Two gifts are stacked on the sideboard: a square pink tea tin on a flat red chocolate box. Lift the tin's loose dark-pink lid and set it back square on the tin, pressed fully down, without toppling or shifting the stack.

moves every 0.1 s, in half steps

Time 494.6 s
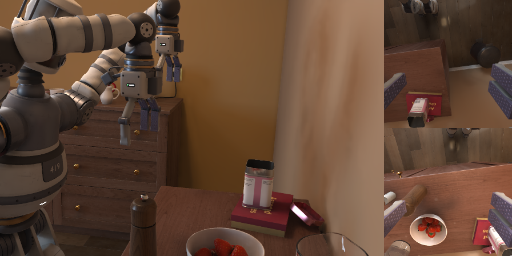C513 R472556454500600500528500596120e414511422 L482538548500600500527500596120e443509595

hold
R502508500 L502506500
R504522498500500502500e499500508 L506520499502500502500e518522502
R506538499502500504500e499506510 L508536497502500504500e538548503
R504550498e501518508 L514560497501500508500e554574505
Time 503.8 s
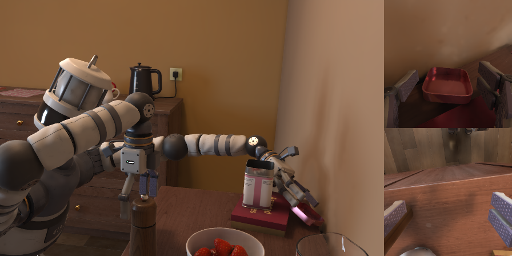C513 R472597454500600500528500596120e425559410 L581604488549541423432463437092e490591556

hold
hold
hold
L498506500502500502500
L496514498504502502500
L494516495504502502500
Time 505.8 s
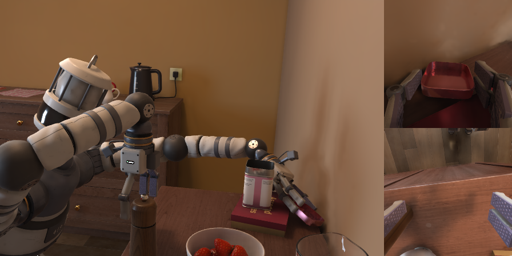C513 R472597454500600500528500596120e425559410 L580607488547544424432463437081e490592557

L500480522502496504500
L499474530502496502500e500488518
L500468544500496502500e497492532
L499464554496498500500e494490546
L497456556493502491500
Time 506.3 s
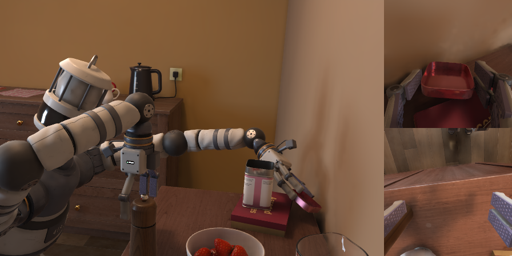C513 R472597454500600500528500596120e425559410 L580601497549544425435461434081e490589563

L493446554491506483500
L490440545492508475500
L489434537492508471500
L488436527491508469500
L488440519491506469500
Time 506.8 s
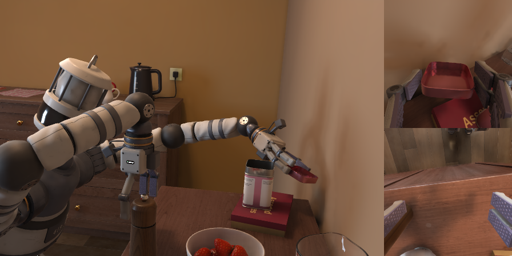C513 R472597454500600500528500596120e425559410 L578586508552529420425472441081e487587577

L491450513492504473500
L493458509494502477500
L496476504
hold
hold
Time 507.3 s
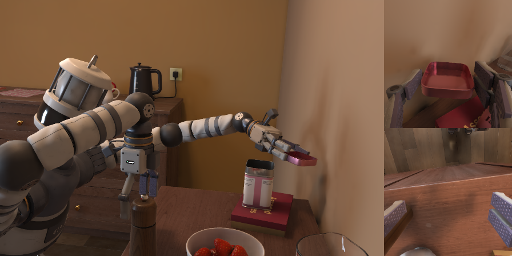C513 R472597454500600500528500596120e425559410 L576577510554517418420481443081e485588582

hold
hold
L498496500499498490500
L496490502498496480500
L490480505497490470500e489518539
L482468504495486465500
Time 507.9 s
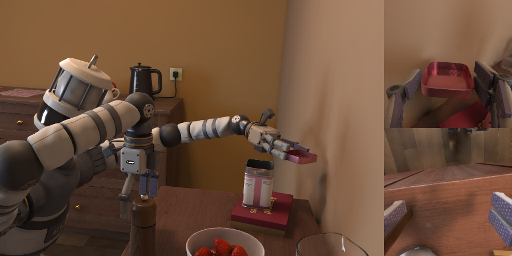C513 R473597454500600500528500596120e425559410 L575575510559509420420490440081e484590586

L470458499495482463500
L461452491495480465500
L457460482497482470500
L459468484498482474500e452390494
L463472489500478478500e463416487
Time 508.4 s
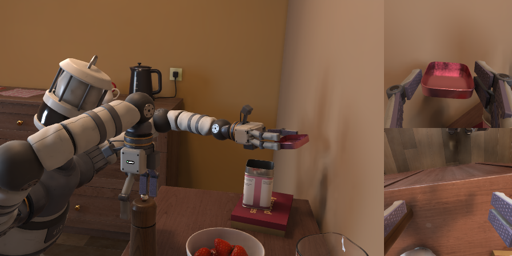C513 R472597454500600500528500596120e425559410 L566565507570487430430509429081e475575593

L463476487502470478500e479454488
L458482476506466478500e493478485
L452488470508464481500e502484478
L449490467509462485500e505480466
L447494467513462489500e508478457
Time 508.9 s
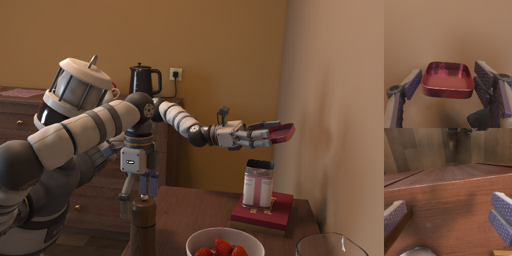C513 R472597454500600500528500596120e425559410 L555561502584476451456523413081e473566588

L447498467515462493500e509478447
L450502472518462496500e507476440
L458504476522466498500e505480442
L469502481530472497500e508490457
L481502486539478493500e512504473
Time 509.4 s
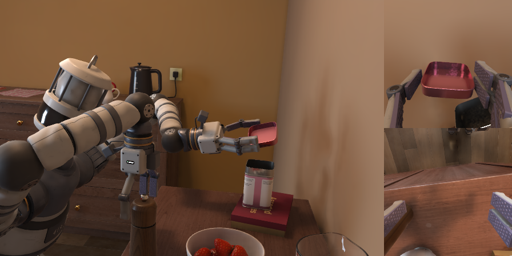C513 R472597454500600500528500596120e425559410 L543561496594479475485541410081e474561576

L493500493559482487500e515514489
L498500498580482481500e516522501
L500498500596480476500e516524505
L500500500603480473500e518528506
L500498498607478473500e518528506
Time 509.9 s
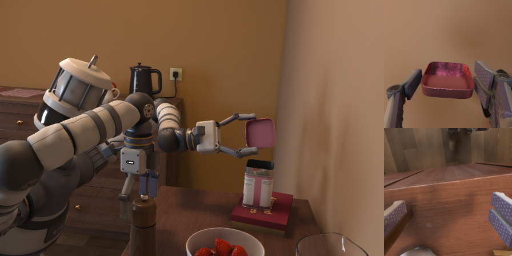C513 R472597454500600500528500596120e425559410 L542561495595480477509590458081e478566575

L502500498609478473500e518530504
L502500500611478473500e518532504
L500500500611478473500e516530505
L500500500611478473500e514526501
L500500500609478473500e510518501
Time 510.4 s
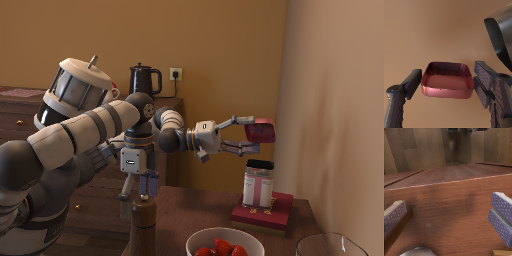C513 R472597454500600500528500596120e425559410 L542561495595480477529581551081e481573576

L500500500603478473500e504508500
L500504500594480476500e500500498
L500512498572484482500
L500522496551488488500e502502496
L503538494539492491500e510518495
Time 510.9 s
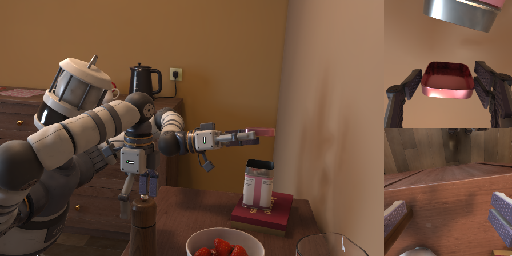C513 R472597454500600500528500596120e425559410 L542563495595479477527522594081e482573575

L503550494533494495500e512522495
L502550496525496494500e508516495
L501544494516496497500e507510493
L502532496508498499500e507512493
L502520496
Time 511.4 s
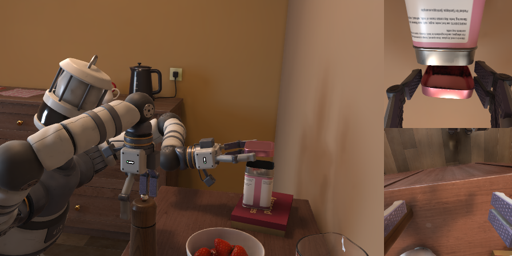C513 R472597454500600500528500596120e425559410 L543574494595480477524502597081e484577574

L502510500
L500504500500500500500
hold
hold
hold
L500502498
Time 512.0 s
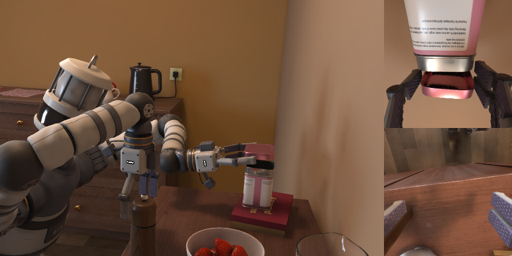C513 R472597454500600500528500596120e425559410 L543576493595480477524502597081e485578574

L500506496500498500500
L500510496
L500512496
L500512496
L500512496
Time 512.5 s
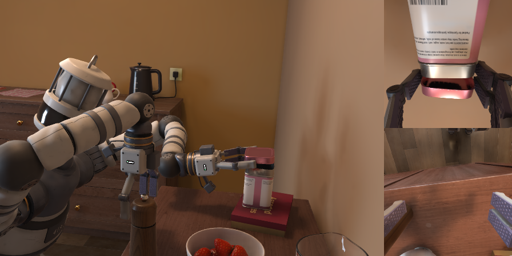C513 R472597454500600500528500596120e425559410 L543578492595480478523502597081e485579572

L500510498
L500512498
L500512498
L500512498
L500510500
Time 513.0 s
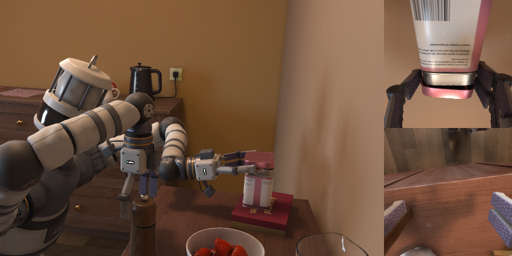C513 R472597454500600500528500596120e425559410 L543581492595480478523502597081e486580571

L502508502
L506506503
L506506503498500504500
L504508502495500510500
L500508502493500513500
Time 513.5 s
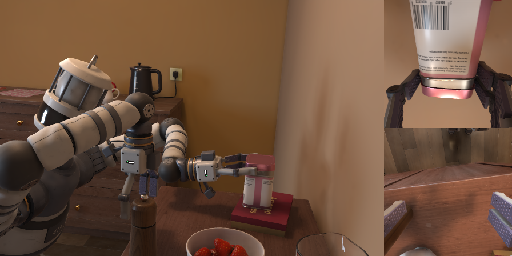C513 R472597454500600500528500596120e425559410 L544583492596483478523505597081e486581572

L496510500493500513500
L496510498495500510500
L498512498
L500510500498500502500
L500506500
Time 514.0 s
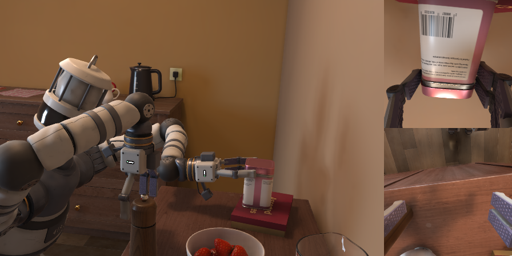C513 R472597454500600500528500596120e425559410 L543585492597487479523509597081e486581571

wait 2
L500502500500500502519
L500500500
L502494500505500512500
L502484498510500523500
L504468498513500531500
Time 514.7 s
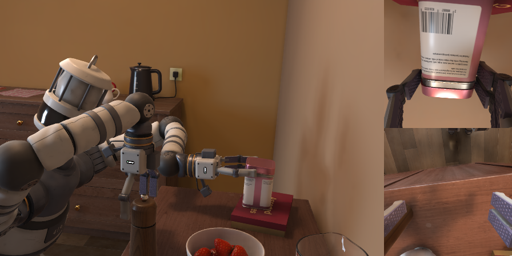C513 R472597454500600500528500596120e425559410 L544584492598495479522508597084e485579572

L506454497515502535500
L510448495515502537500e483462490
L510452495515502539500e492476479
L510464495515502539500e495480469
L508476495515502535500
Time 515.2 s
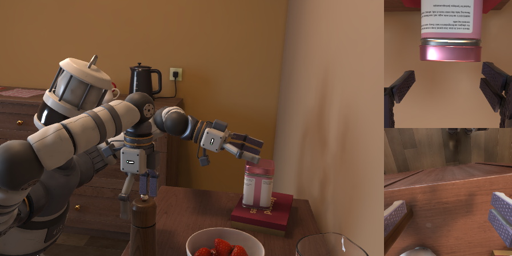C513 R472597454500600500528500596120e425559410 L546573491593529479521502598100e482570568

L504488496510500521500
L502494498503500508500
L500500500
L500500500500500500460
L500502500500500500460
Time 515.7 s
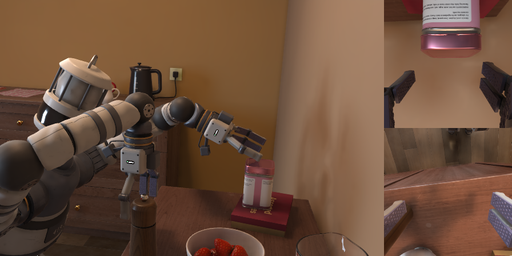C513 R472597454500600500528500596120e425559410 L547571491590539480521500598100e481568565

L500500500500500500460
hold
hold
L500500500500500500460
L500500500500500500460
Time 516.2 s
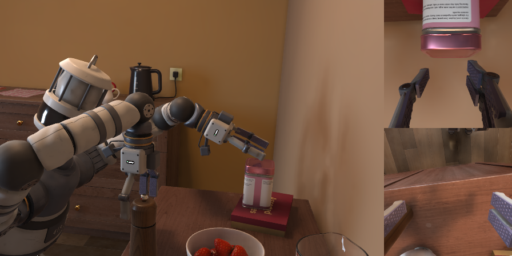C513 R472597454500600500528500596120e425559410 L547571491590539480521500598060e481568565

L500500500500500500460
L500500500500500500460
L500500500500500500460
L500500500500500500464
hold
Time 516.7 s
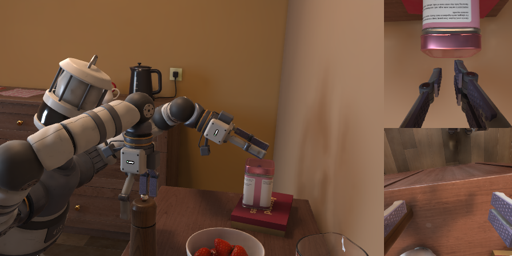C513 R472597454500600500528500596120e425559410 L547571491590540480521500598020e481568565

hold
hold
hold
hold
L500502500
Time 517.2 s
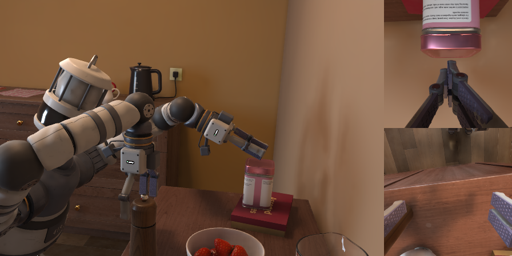C513 R472597454500600500528500596120e425559410 L547571491590540480521500598000e481568565

L500510500
L500518500
L500522500
L500520500
L500526500
